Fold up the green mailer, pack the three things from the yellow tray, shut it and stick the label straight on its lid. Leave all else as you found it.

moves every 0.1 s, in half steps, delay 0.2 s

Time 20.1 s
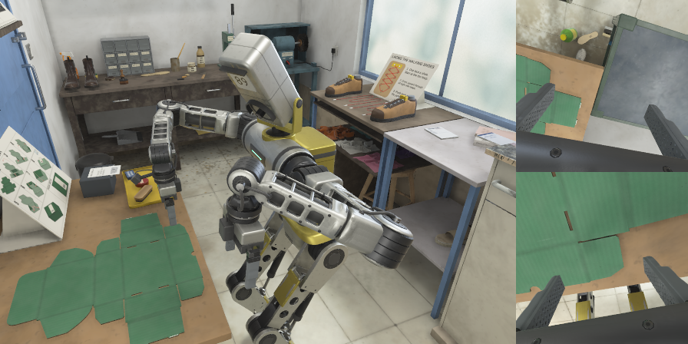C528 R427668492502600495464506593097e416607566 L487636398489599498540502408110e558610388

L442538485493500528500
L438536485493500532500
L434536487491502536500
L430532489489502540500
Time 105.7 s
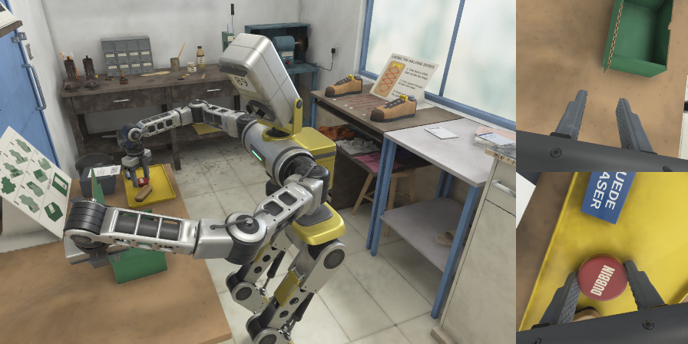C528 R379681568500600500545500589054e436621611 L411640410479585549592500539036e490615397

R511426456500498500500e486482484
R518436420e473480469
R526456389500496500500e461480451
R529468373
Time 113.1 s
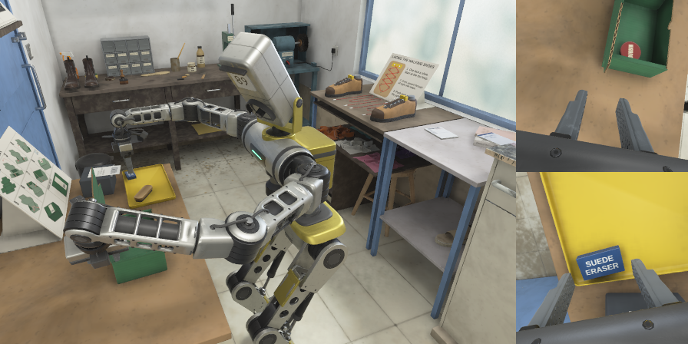C528 R362672583500600500546500411070e431617606 L411640410479585549592500539036e490614397

R500518500
R500522498
R500526498
R500526500
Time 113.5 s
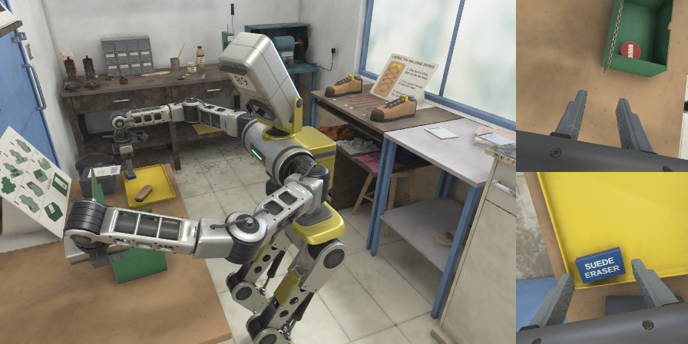C528 R362675583500600500546500411070e431618606 L411640410479585549592500539036e490614397

R500522500
R500516500500500500480
R498510502
hold
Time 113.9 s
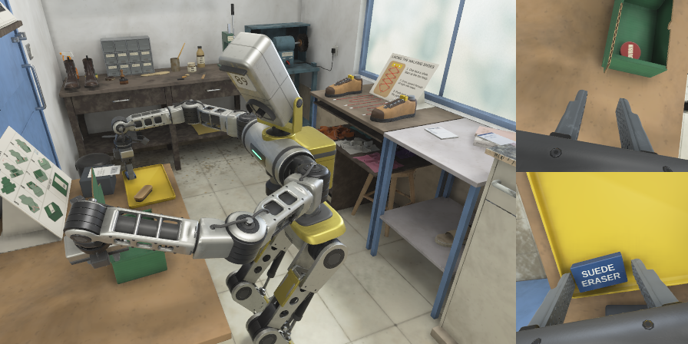C528 R362680583500600500546500411070e431619606 L411640410479585549592500539036e490614397

hold
R500502502
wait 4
R504482502
R510460502
R524430496500498500500
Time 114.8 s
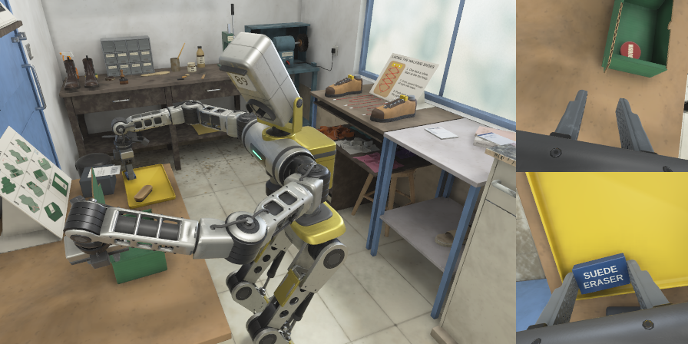C528 R362680583500600500546500411059e431620606 L411640409479585549592500539036e490614397

R538416487500494500500
R543430457500482500500
R543456427500468498500e502484500
R540474403500458498500e490484486
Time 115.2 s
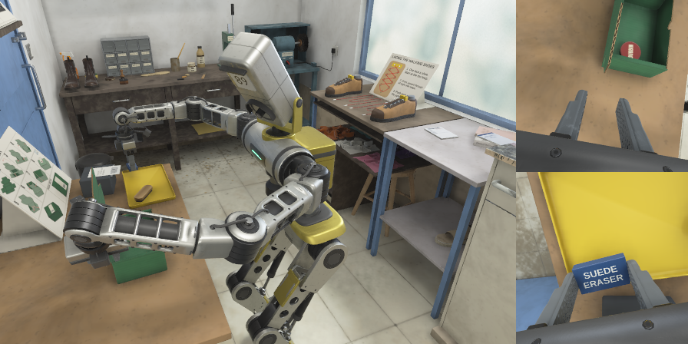C528 R367668582500600500548500412059e434616610 L411640410479585549592500539036e490614397

R538482395500456500500
R536486391500454500500
R534486391498454498500
R534488391498454498500
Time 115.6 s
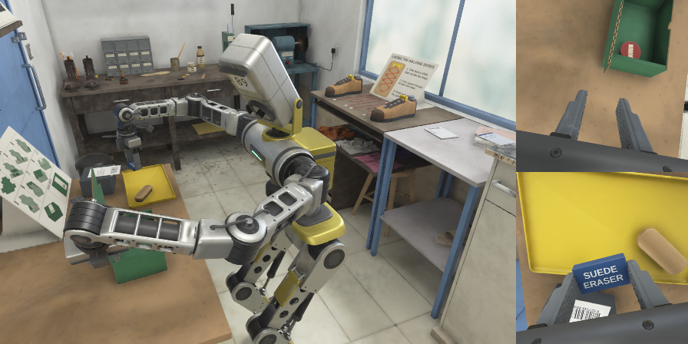C528 R376661564499600501570501428059e433613608 L411640409479585549592500539036e490615397

R536488393500454500500
R536486393500454500500
R536486393500454500500e469484437
R534486393498456500500e471484433
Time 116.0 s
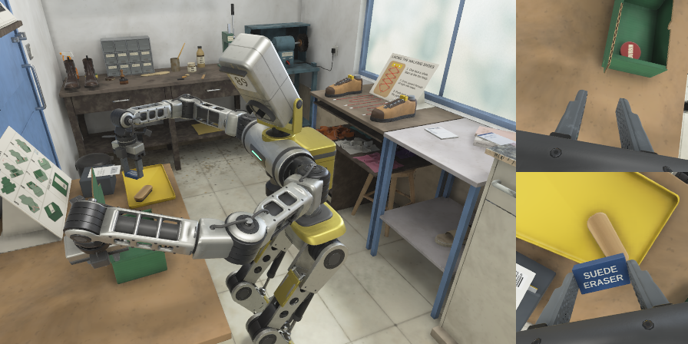C528 R383658541500600500590500456059e426612598 L411640410479585549592500539036e490615397

R534488391498456500500e472484425
R536492389500458500500
R536494387500462500500
R536496383498466500500
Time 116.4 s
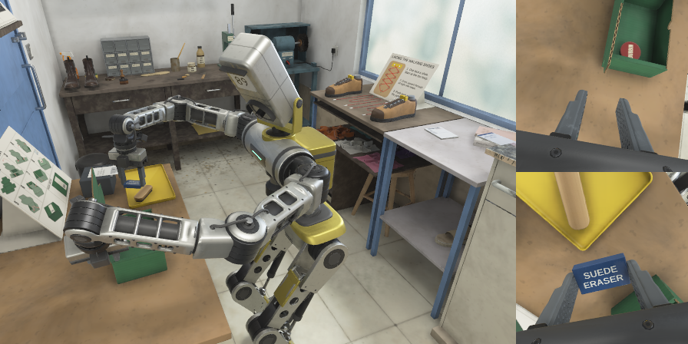C528 R391655518500600500599500488059e420609584 L411640410479585549592500539036e490614397

R536500383498468500500
R536500381500468500500
R536500383500468500500
R534508387498468500500
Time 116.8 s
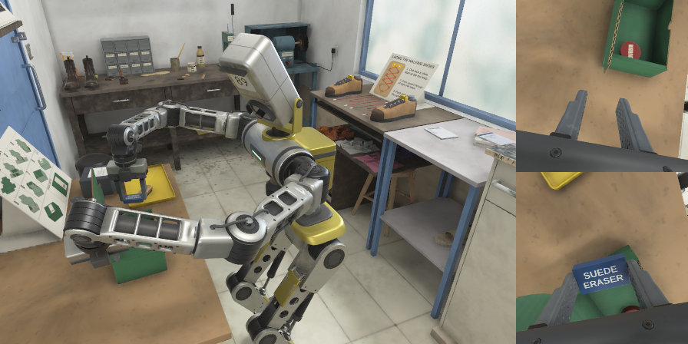C528 R398654494500600500599500515059e416607563 L411640410479585549592500539036e490614397

R528522399498472500500
R517554428500482502500
R503582456500492502500
R496584480
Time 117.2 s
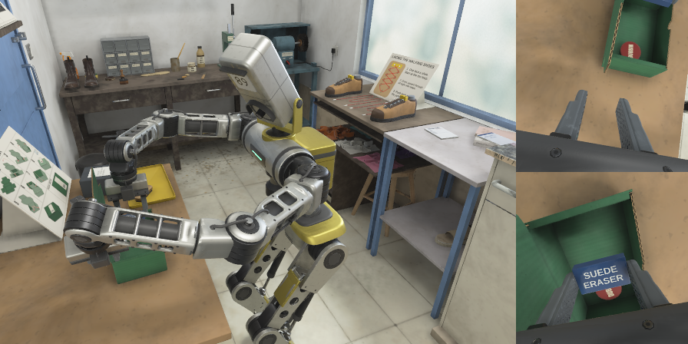C528 R406656470501600500593499537059e419608540 L411640410479585549592500539036e490614397

R494568494498500500500
R496554500
R496546502
R498536500
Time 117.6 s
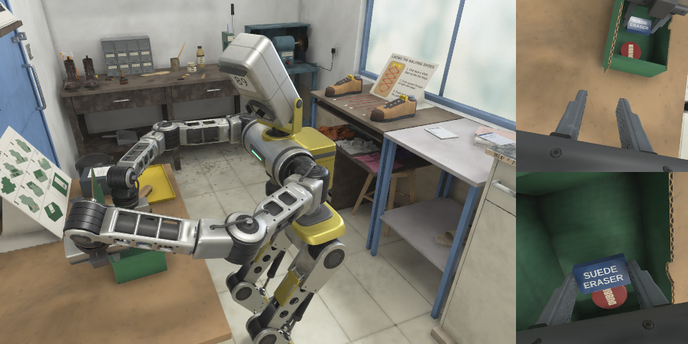C528 R406672464500600500591500541059e420616534 L411640410479585549592500539036e490614397

R498524500
R500512500
hold
hold
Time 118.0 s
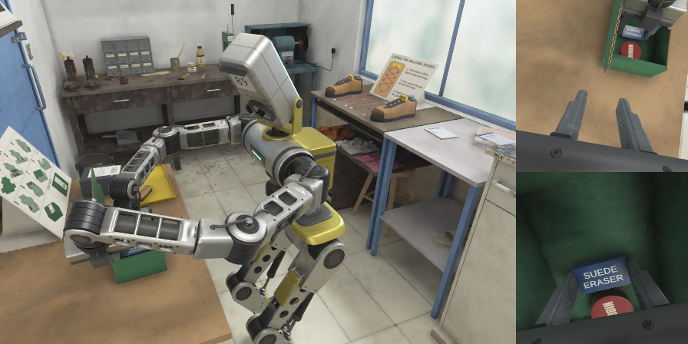C528 R405680464500600500591500540059e420620534 L411640410479585549592500539036e490614397

R500502500500500500514
R500502500500500500508
hold
hold
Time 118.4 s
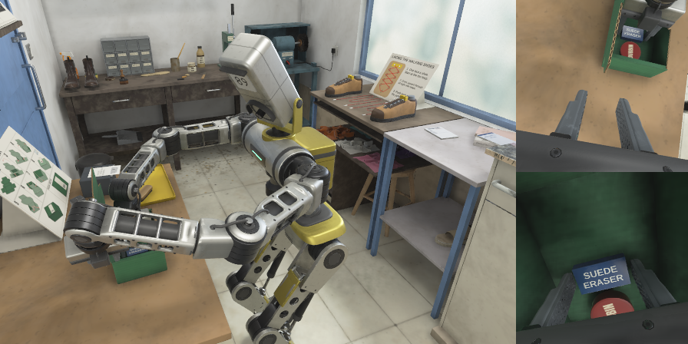C528 R406681464500600500591500540074e420621534 L411640410479585549592500539036e490614397

hold
hold
hold
hold
R500488500
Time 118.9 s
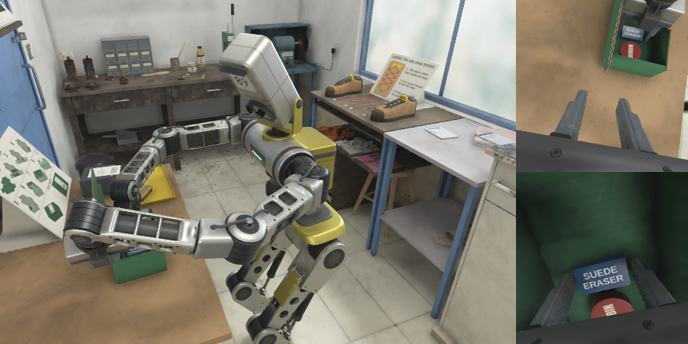C528 R405681464500600500591500540067e420621534 L411640410479585549592500539036e490614397

R500466502
R502434504
R506402506
R504392524500502500500
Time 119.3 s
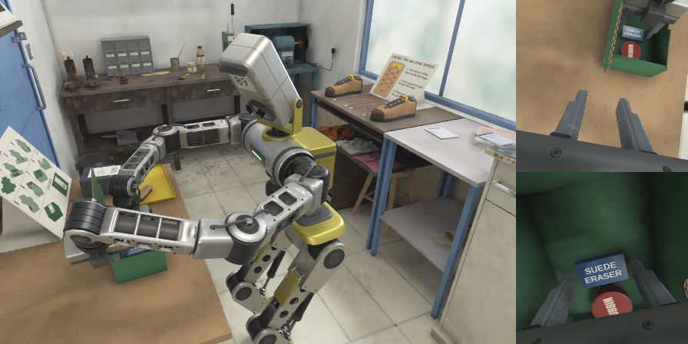C528 R405676464500600500591500540067e420619534 L411640410479585549592500539036e490614397

R499408552500506500500
R486440584500512500496
R472474611500518498500
R465496627502522498495e488496616
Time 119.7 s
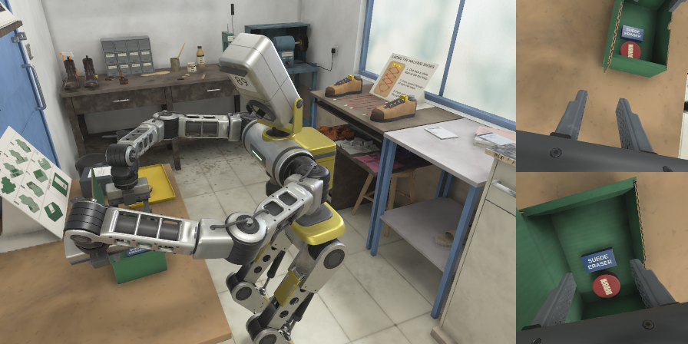C528 R406656472499600500593501538067e418609540 L411640409479585549592500539036e490614397

R463504631502524498500e498498618
R463504631500524500500
R463504631500526500500
R465508629502528500500
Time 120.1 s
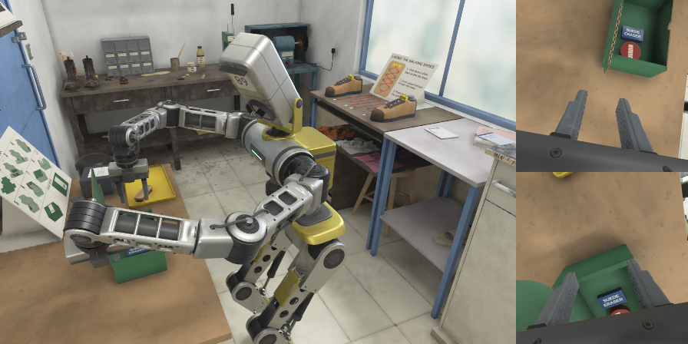C528 R398654498500600500598500522061e416607564 L411640410479585549592500539036e490614397

R469516627502530500500
R471522623502532498497
R472522617500532498500
R476520599500528500500
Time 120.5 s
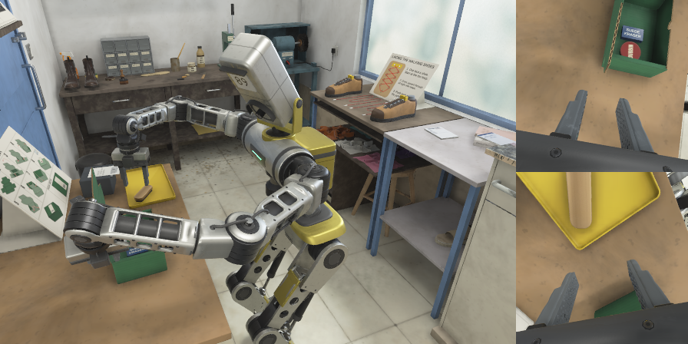C528 R391657525500600500600500501061e421610588 L411640409479585549592500539036e490614397

R483514572502520500500
R491508542502512500500
hold
hold
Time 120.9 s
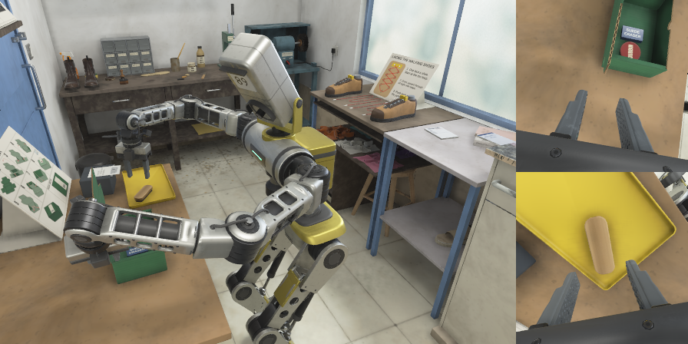C528 R387660544500600500599500483058e428613602 L411640410479585549592500539036e490614397

hold
R498500500
R498502500
R502510502
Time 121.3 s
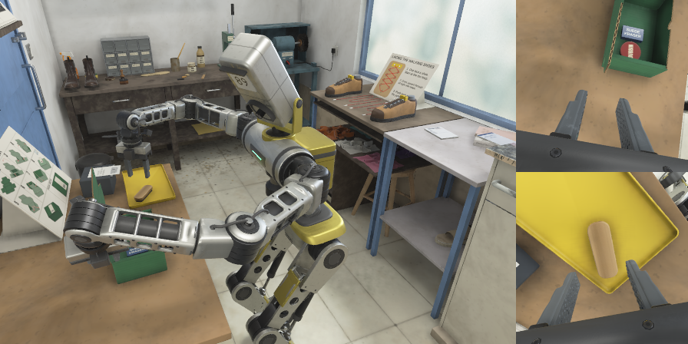C528 R386660545500600500598500482058e429614603 L411640410479585549592500539036e490614397

R504524502500500500503
R506542506500502500500
R506558508500504500500
R504566506e504514506
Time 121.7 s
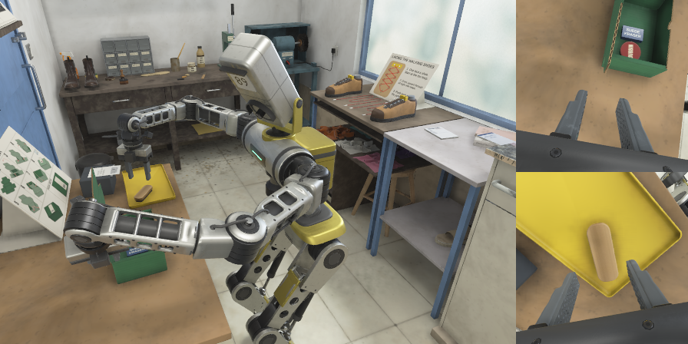C528 R387664545500600500598500482061e429614603 L411640410479585549592500539036e490614397

R502566502e502512504
R502552500
R502536500
R500518500
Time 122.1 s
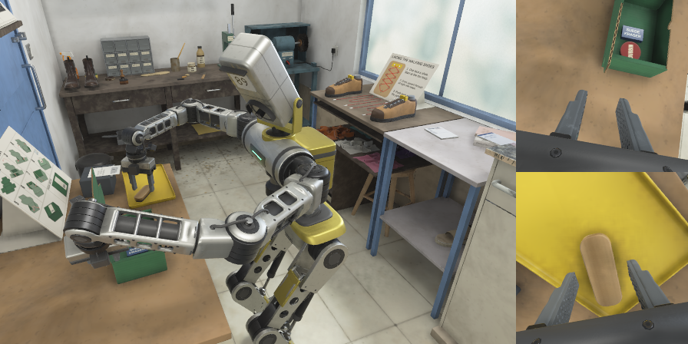C528 R388677546500600500598500480061e430618604 L411640410479585549592500539036e490614397

hold
hold
R500500500500500500465
hold
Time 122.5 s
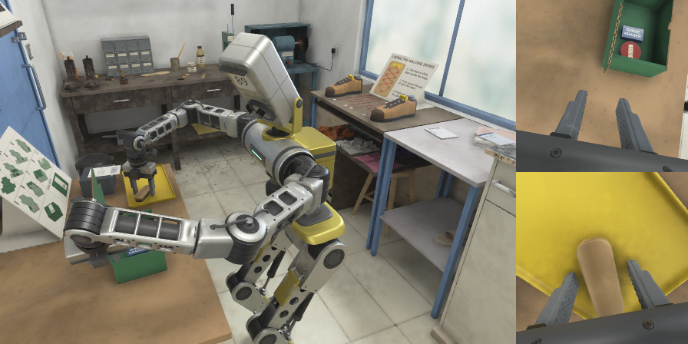C528 R388681546500600500598500480061e430619604 L411640410479585549592500539036e490614397

hold
hold
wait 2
R500480500
R500460498500498500500
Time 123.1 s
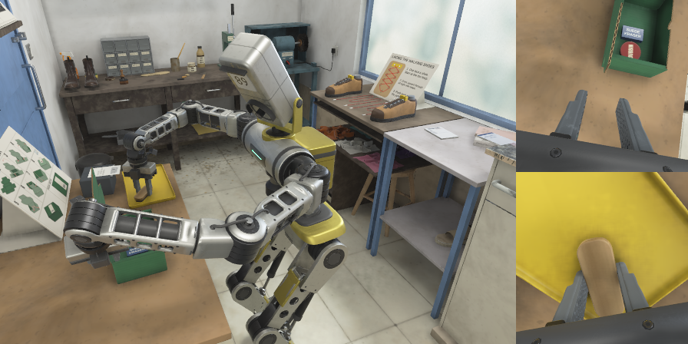C528 R388681546500600500598500480035e430619604 L411640410479585549592500539036e490614397

R502436492500492500500
R504428484500482500500
R503440466500464500500
R505460450500446500500
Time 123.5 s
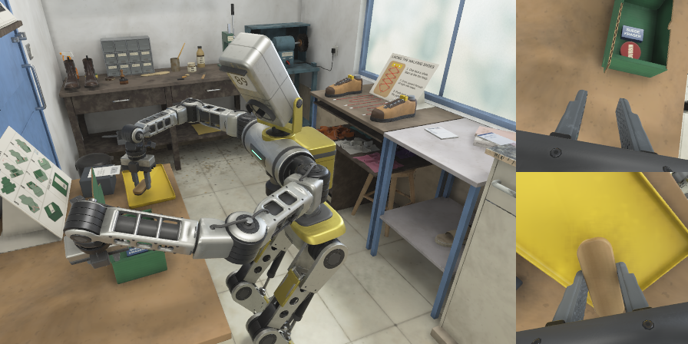C528 R388671545500600500599500484035e430617604 L411640410479585549592500539036e490614397

R507474442500436500500
R507478440500434500500
R507478440500434500500e477482454
R507478440500434500500
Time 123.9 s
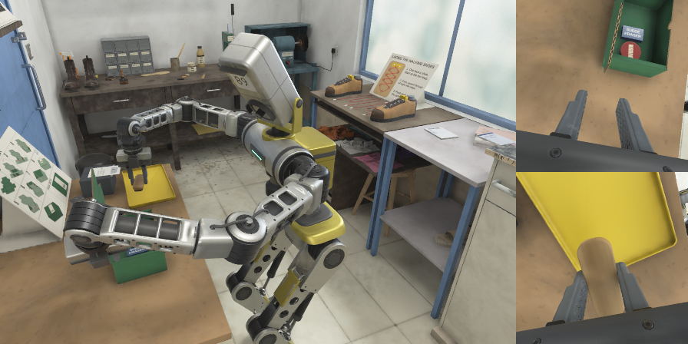C528 R389663535500600500597500524035e426614598 L411640410479585549592500539036e490614397

R507478440500434500500
R509478440500434500500
R509478440500434500500
R509480436500434500500
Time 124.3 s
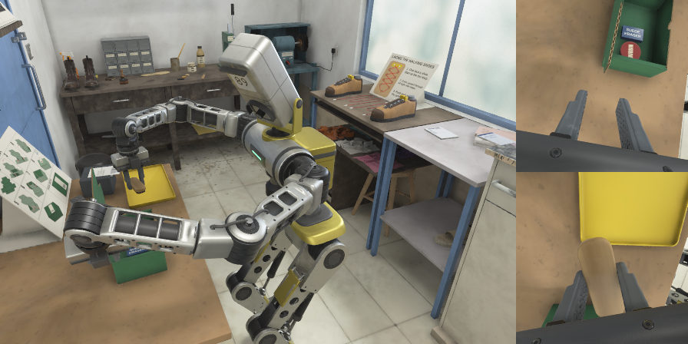C528 R391658522500600500574500567035e421611588 L411640410479585549592500539036e490615397

R509486428500436500500
R512494422500438500500
R514500416498440500500
R514500414498440500500
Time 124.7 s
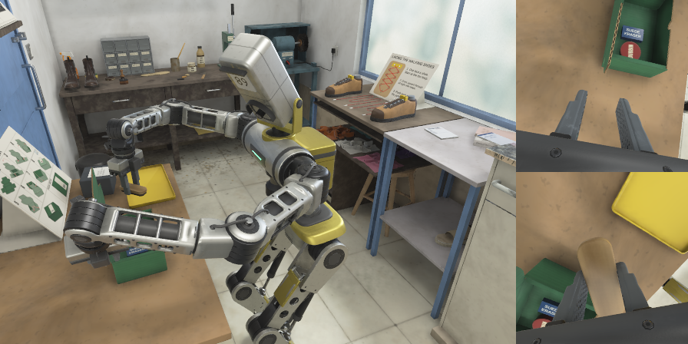C528 R393654508500600500535500594035e418609576 L411640410479585549592500539036e490614397

R514500414500440500500
R514500414500442500500
R514508420498444502500
R513522430498450502500
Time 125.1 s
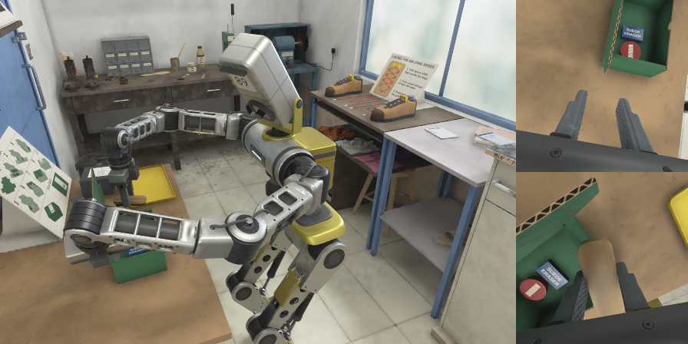C528 R396654489501600501491500600035e416609560 L411640410479585549592500539036e490614397

R507554454500468500500
R502582478500486500500
R500582494
R500568500
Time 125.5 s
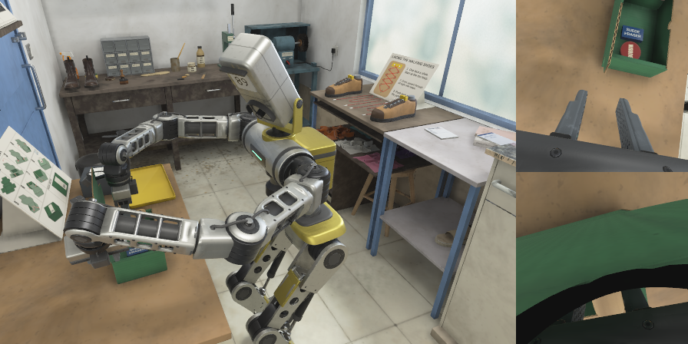C528 R398662477500600500462500592035e417612546 L411640409479585549592500539036e490614397

R500554500
R500548500
R500538500
R500524500500498500500
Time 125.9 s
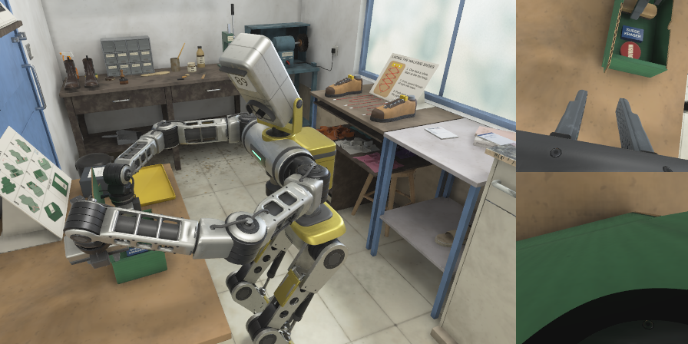C528 R398677476500600500461500592035e416619546 L411640410479585549592500539036e490614397

R500512500
hold
hold
R500502500500500500514
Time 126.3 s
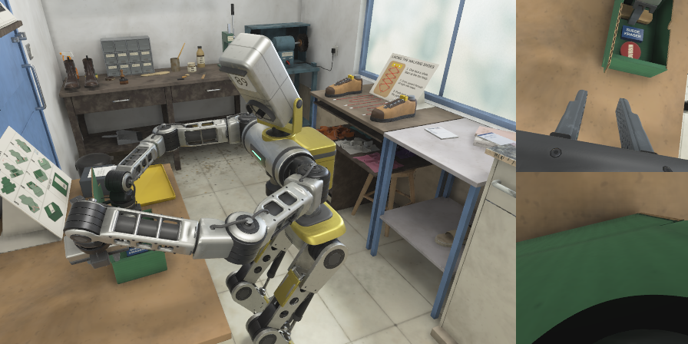C528 R398681476500600500460500592035e417622546 L411640410479585549592500539036e490614397

R500502500500500500508
R500500500
hold
R500486500
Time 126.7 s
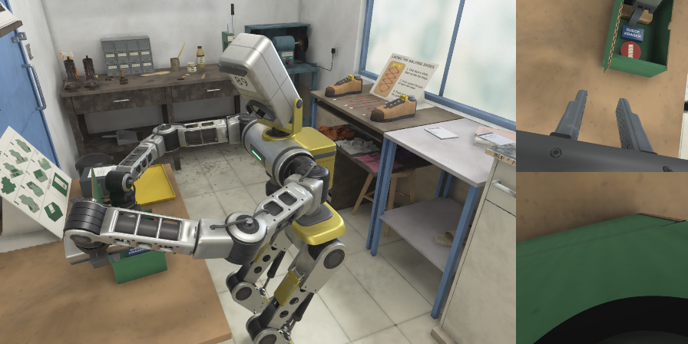C528 R398681476500600500460500592043e417623546 L411640410479585549592500539036e490615397

R500466500
R500434500
R500402500e502444500
R500388506500508498500
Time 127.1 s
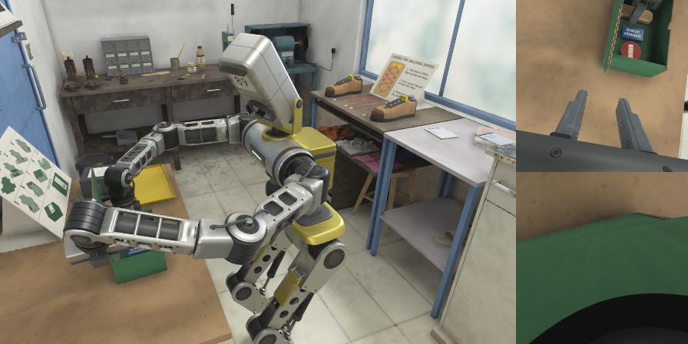C528 R398676476500600500460500592043e416621546 L411640410479585549592500539036e490615397

R498396516498520492500
R495420530494536486497
R491444542492552480500
R491460550492562476500
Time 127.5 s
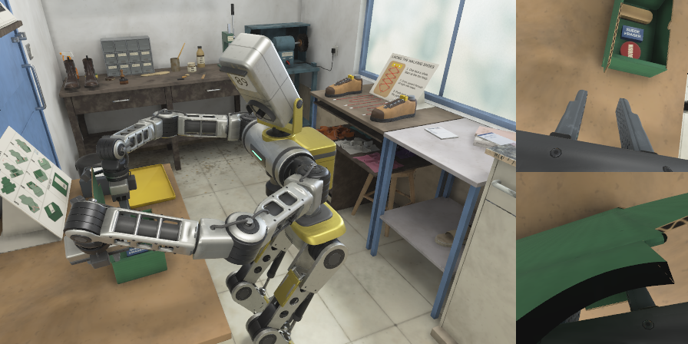C528 R398654478503600498470503595041e417610547 L411640409479585549592500539036e490615397

R489464552491564474500
R489464552491564474497
R487464550489566474500
R481470544490566476500
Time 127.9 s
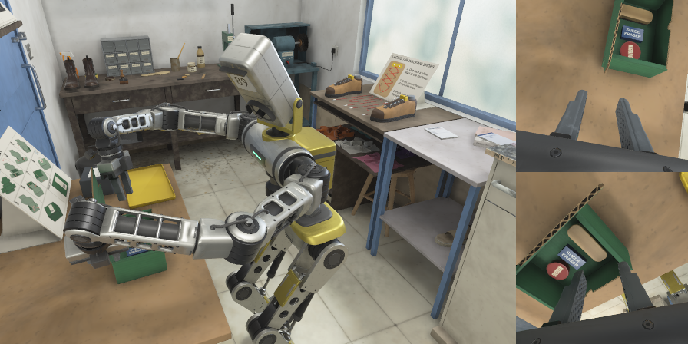C528 R396645489517598487515511598037e416608558 L411640410479585549592500539036e490615397

R467480539492564476500
R455488533491564474500 L498500504
R445492527489566474500 L494498510
R440496521490562476500 L490496520
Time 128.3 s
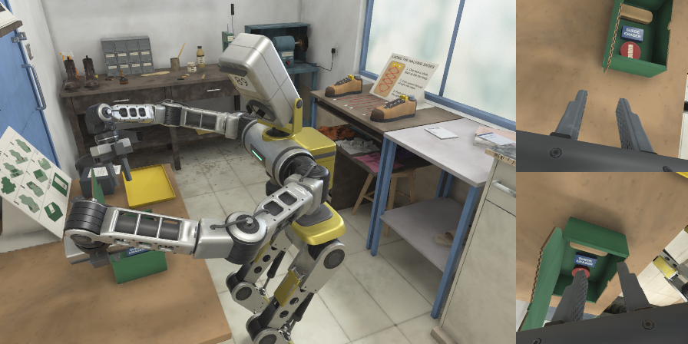C528 R390640498524592470561510579037e416609570 L411640410479585549592500539036e490615397

R438498511492554480500 L487494526
R446498495494540486500 L487496526
R458498479498522494500 L490496522
R476500476500508498500 L494498514500498500500
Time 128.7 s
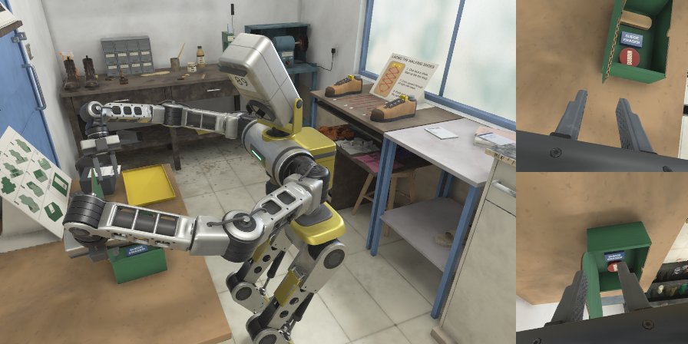C528 R377639502522586453589501545037e417611574 L409639414479585549592500539036e489614398

R490500486
hold
hold
L500500500
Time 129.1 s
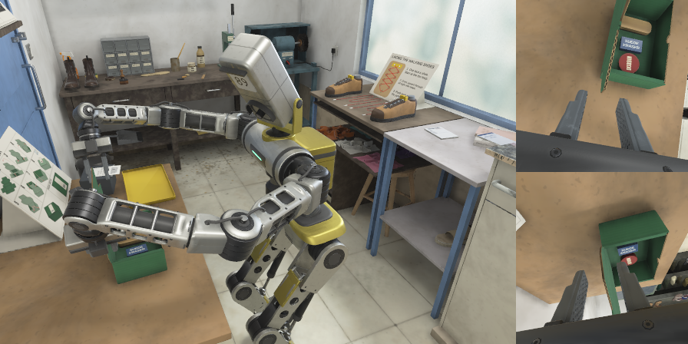C528 R373639498521585451592500539037e416611568 L408639416479585549592500540036e488614399

R502506496500500500497 L498506504500500500497
R504516492 L496516510
R508532484500500500491 L494530518
R509546474 L491546526500500498492
R511550472500500498493 L489550530500500498485
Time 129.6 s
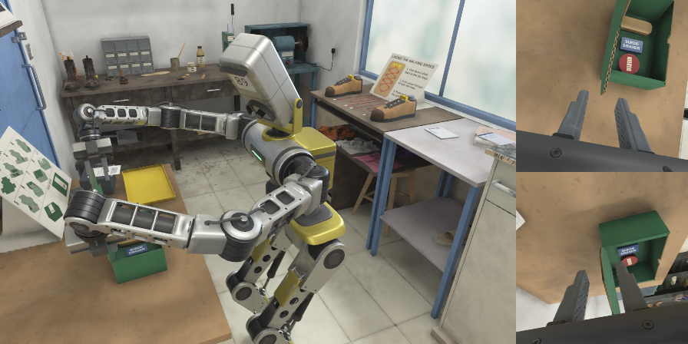C528 R373640497521585452592500539034e416611568 L407640418479585549592500540033e487615399

R510542476 L489542526
R506526486e500502498 L494526516
R504510494e498498498 L498512506
hold
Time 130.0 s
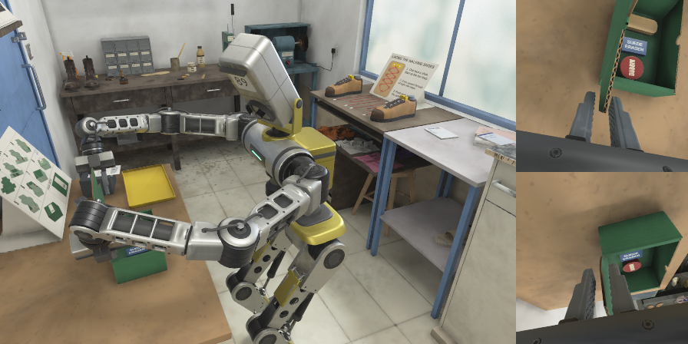C528 R375649492522585451592499539018e415616567 L405649423480585548592499540018e487619400

hold
R500502500500500500482 L500500500500500500482
hold
hold
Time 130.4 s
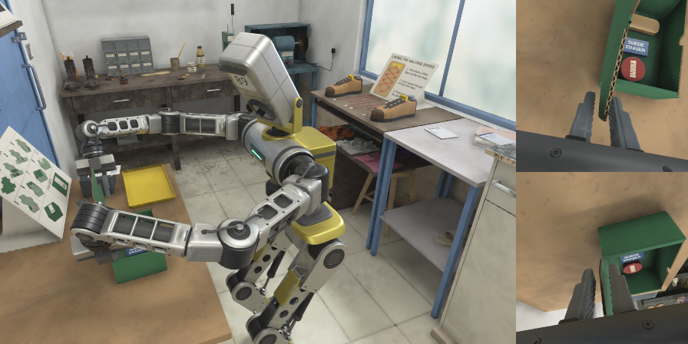C528 R376651491522585452592499539018e415616567 L405651424480585548592499540018e487620400

hold
hold
hold
hold
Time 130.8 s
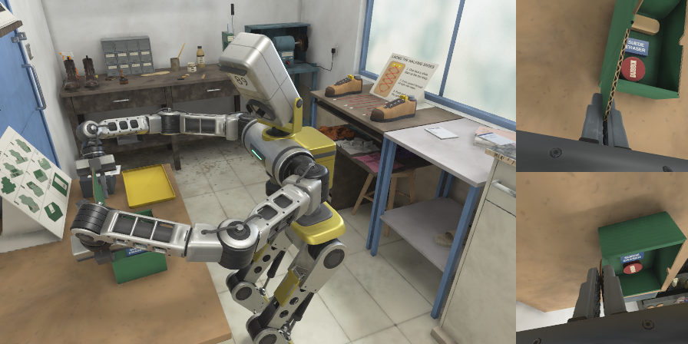C528 R376651491522585452592499539002e415616567 L405651424480585548592499540002e487620400

hold
R504500502500508502500 L504500502500490502500
R508500502500520502500 L508500504500480502500
R516500504500534502500 L514500508500466502500
R520500506500548502500 L516500512500452500500
